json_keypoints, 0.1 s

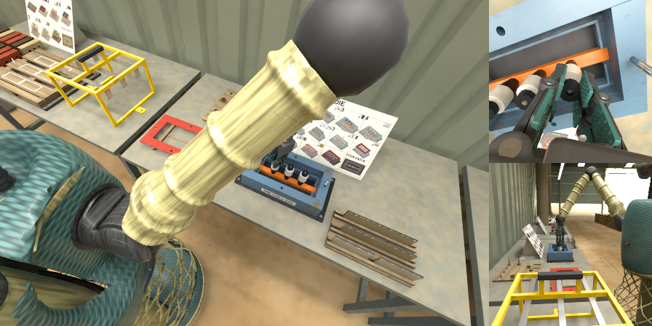R 508 -514 119, 1 0 -100, 74 67 0, 20. Base. Camera -53 -471 863, 57 9 -82, 23 -97 5
{"arm": {"points": [507.6, -514.4, 239.2, 493.2, -527.7, 119.1, 523.2, -500.7, 119.3]}, "base": [0.0, 0.0, 0.000]}

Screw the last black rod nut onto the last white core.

{"arm": {"points": [507.2, -513.8, 236.9, 498.1, -516.3, 116.9, 517.5, -511.4, 116.9]}, "base": [0.0, 0.0, -0.001]}
